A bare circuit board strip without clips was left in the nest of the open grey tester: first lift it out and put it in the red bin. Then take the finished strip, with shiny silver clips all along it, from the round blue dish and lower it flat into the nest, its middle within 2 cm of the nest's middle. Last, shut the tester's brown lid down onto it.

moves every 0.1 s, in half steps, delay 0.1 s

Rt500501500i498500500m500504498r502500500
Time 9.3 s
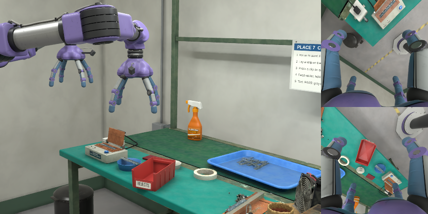C511 R474576638500600500433500574195t500390679i609500679m500609679r391500679 L387569756500600500567500426196t500610679i610500679m500390679r390500679

Rt500505501i492500502m500513494r508500502
Rt500525508i484500505m500514494r516500505
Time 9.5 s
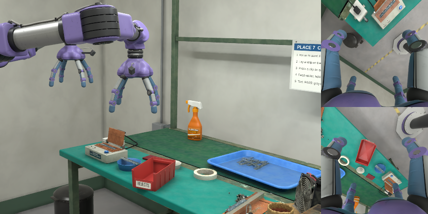C511 R474576638500600500433500574195t500392679i606500680m500614677r394500680 L388569756500600500567500426196t500610679i610500679m500390679r390500679

Rt500525507i484500504m500514493r516500504
Rt500526505i483500503m500511493r517500503
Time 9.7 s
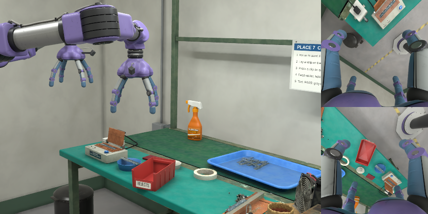C511 R474576638500600500433500574195t500406684i599500682m500622674r401500682 L388569756500600500567500426196t500610679i610500679m500390679r390500679

Rt500526503i483500503m500508494r517500503
Rt500522501i486500502m500509493r514500502
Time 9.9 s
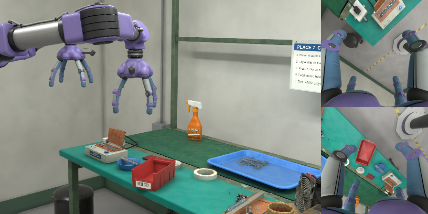C511 R474576638500600500433500574187t500422687i588500684m500628670r412500684 L388569756500600500567500426196t500610679i610500679m500390679r390500679

Rt500516500i488500502m500510493r512500502
Rt500509499i488500502m500509494r512500502
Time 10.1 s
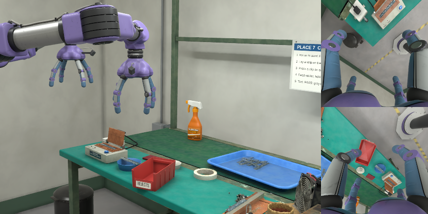C511 R474576638500600500433500574176t500437688i579500685m500633666r421500685 L388569756500600500567500426196t500610679i610500679m500390679r390500679

Rt500508498i489500501m500505496r511500501
Rt500506498i488500501r512500501
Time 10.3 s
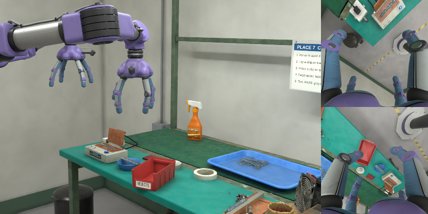C511 R474576638500600500433500574177t500443687i572500687m500639662r428500687 L388569756500600500567500426196t500610679i610500679m500390679r390500679

Rt500507497i488500501r512500501
Rt500507497i489500501r511500501
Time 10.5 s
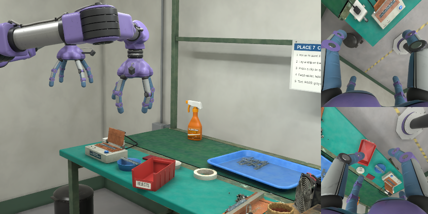C511 R474576638500600500433500574173t500447686i565500687m500640661r435500687 L388569756500600500567500426196t500610679i610500679m500390679r390500679

Rt500508496i488500500r512500500
R500502502t500508496i488500500r512500500
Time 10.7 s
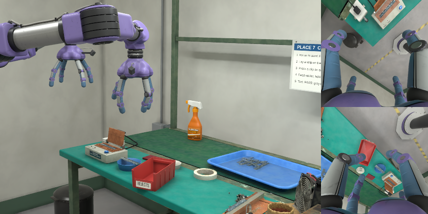C511 R474576638500600500433500574168t500452683i559500688m500640661r441500688 L388569756500600500567500426196t500610679i610500679m500390679r390500679

R503506507503500507500t500506496i487500499r513500499
R510512514508502511500t500504498i488500499r512500499
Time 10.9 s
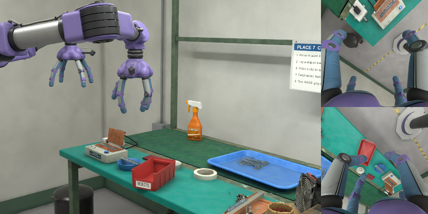C511 R474576638499600500433500574163t500458681i551500688m500640661r449500688 L388569756500600500567500426196t500610679i610500679m500390679r390500679

R517518521514504518500i487500498r513500498
R524520530519508521500i488500498r512500498
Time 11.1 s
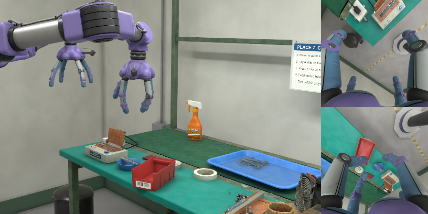C511 R475577640494600504434493575160t500460679i544500687m500640661r456500687 L388569756500600500567500426196t500610679i610500679m500390679r390500679

R536516544527512522500i488500498r512500498
R551514552535516521500i489500498r511500498
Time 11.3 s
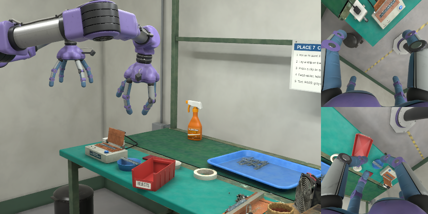C511 R477579644486598512438482576160t500461679i536500686m500640661r464500686 L387569756500600500567500426196t500610679i610500679m500390679r390500679

R565508556538520516500i489500497r511500497
R573504557541522512500i488500497r512500497
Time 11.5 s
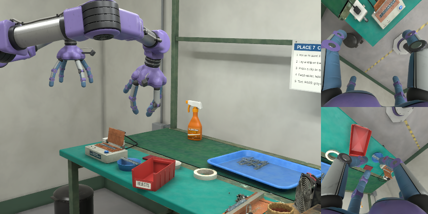C511 R483581650480595525444468577160t500461679i529500684m500640661r471500684 L387569756500600500567500426196t500610679i610500679m500390679r390500679

R579498556542524506500i489500497r511500497
R586496551542526502500i489500497r511500497
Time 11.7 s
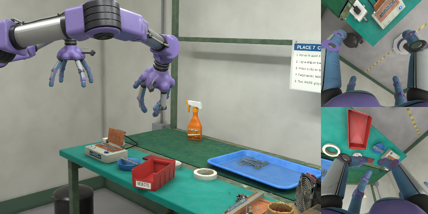C511 R491581656479589540452455575160t500461679i522500682m500640661r478500682 L387569756500600500567500426196t500610679i610500679m500390679r390500679

R591494543541528498500i492500497r508500497
R596496536539530495500
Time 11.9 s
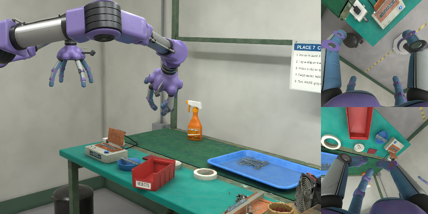C511 R500580662483582554459444572160t500461679i516500681m500640661r484500681 L388569756500600500567500426196t500610679i610500679m500390679r390500679

R597496526538530491500
R594498518536530491500
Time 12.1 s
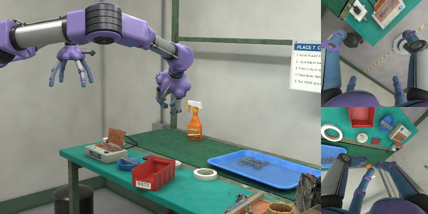C511 R510579665490575566466435568160t500461679i513500679m500640661r487500679 L387569756500600500567500426196t500610679i610500679m500390679r390500679

R585502510534530491500
R578508503532530488500
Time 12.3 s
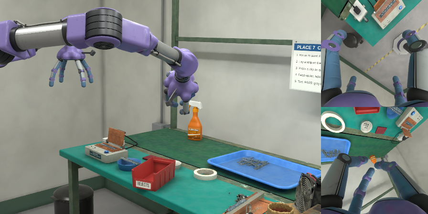C511 R522579667502564577472427562160t500461679i513500679m500640661r487500679 L388569756500600500567500426196t500610679i610500679m500390679r390500679

R575514499532530488500
R572522494532532488500
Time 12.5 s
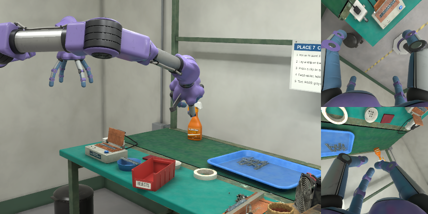C511 R530579667513555583475421556160t500461679i513500679m500640661r487500679 L388569756500600500567500426196t500610679i610500679m500390679r390500679

R564532493530536488500
R552538491530538488500
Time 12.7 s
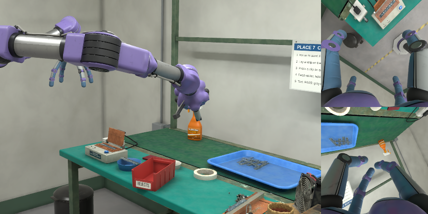C511 R537582666525545586478416550160t500461679i513500679m500640661r487500679 L388569756500600500567500426196t500610679i610500679m500390679r390500679

R535548493530540490500
R520554499527540492500
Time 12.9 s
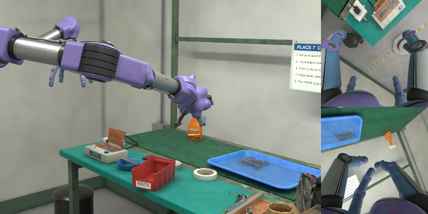C511 R541585665535538586481413546160t500461679i513500679m500640661r487500679 L387569756500600500567500426196t500610679i610500679m500390679r390500679

R505544509525534495500
R494532515518526499500
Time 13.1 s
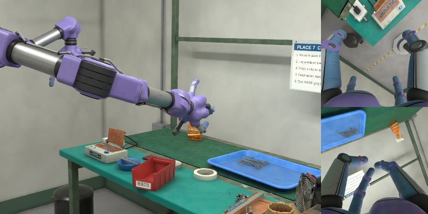C511 R543590665547529583485410540160t500461679i513500679m500640661r487500679 L388569756500600500567500426196t500610679i610500679m500390679r390500679

R487526518512520500500
R487526518510518499500
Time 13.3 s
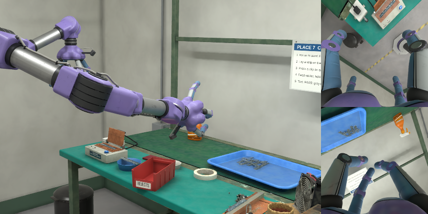C511 R543593666554524581488407536160t500461679i513500679m500640661r487500679 L387569756500600500567500426196t500610679i610500679m500390679r390500679

R485524522510520501500
R473526536514526504500
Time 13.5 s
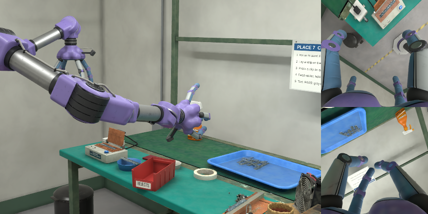C511 R542596668559522578490406533160t500461679i513500679m500640661r487500679 L387569756500600500567500426196t500610679i610500679m500390679r390500679

R458528551517530507500
R444526567516532512500
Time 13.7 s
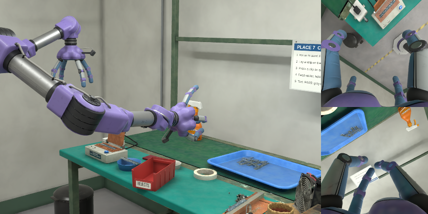C511 R537599673568518571497404528160t500461679i513500679m500640661r487500679 L388569756500600500567500426196t500610679i610500679m500390679r390500679

R435518576514534516500
R428512583511532522500
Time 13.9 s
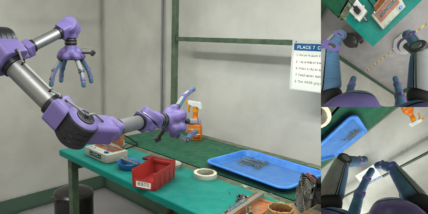C511 R533601679573519566503403524160t500461679i513500679m500640661r487500679 L388569756500600500567500426196t500610679i610500679m500390679r390500679

R417506589510530528500
R408504592505528533500
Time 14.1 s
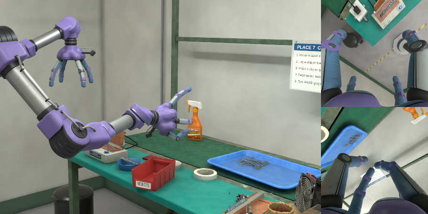C511 R525603687578523558514403519160t500461679i513500679m500640661r487500679 L387569756500600500567500426196t500610679i610500679m500390679r390500679

R402506591501522536500
R399508587496518542500
